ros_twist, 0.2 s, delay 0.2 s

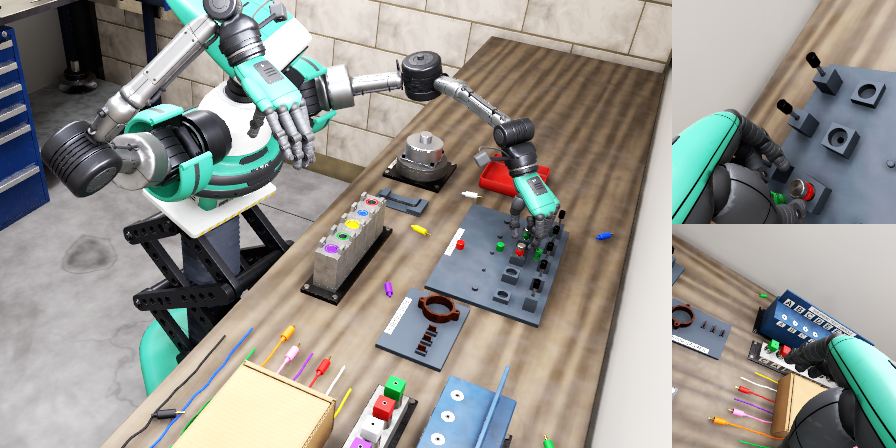R 430 -253 1239, 0 0 -100, 100 0 0, 96, tips 15 -12 123, 21 106 124, 4 106 125, -13 107 122, -28 104 102. L 707 201 951, 0 0 -100, -95 31 0, 17, tips 15 -25 124, 15 -69 125, 7 -43 74, -10 -40 66, -22 -39 60. Base. Camera 1051 -952 1744, -48 67 -57, 78 62 7

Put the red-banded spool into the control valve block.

right_twist: {linear: {x: 0.000, y: 0.000, z: 0.000}, angular: {x: 0.00, y: 0.00, z: 0.00}}
right_gripper: {position: 0.096}
right_thumb: {thumb_x: 0.000, thumb_y: 0.000, thumb_z: 0.000}
right_index: {index_x: 0.000, index_y: 0.000, index_z: 0.000}
right_middle: {middle_x: 0.000, middle_y: 0.000, middle_z: 0.000}
right_ring: {ring_x: 0.000, ring_y: 0.000, ring_z: 0.000}
right_little: {little_x: 0.000, little_y: 0.000, little_z: 0.000}
left_twist: {linear: {x: -0.004, y: 0.003, z: -0.050}, angular: {x: 0.00, y: 0.00, z: 0.00}}
left_gripper: {position: 0.010}
left_thumb: {thumb_x: 0.000, thumb_y: -0.010, thumb_z: 0.000}
left_index: {index_x: 0.000, index_y: 0.015, index_z: 0.000}
left_middle: {middle_x: 0.000, middle_y: 0.000, middle_z: 0.000}
left_ring: {ring_x: 0.000, ring_y: 0.000, ring_z: 0.000}
left_little: {little_x: 0.000, little_y: 0.000, little_z: 0.000}
cmd_vel: {linear: {x: 0.000, y: 0.000}, angular: {z: 0.00}}
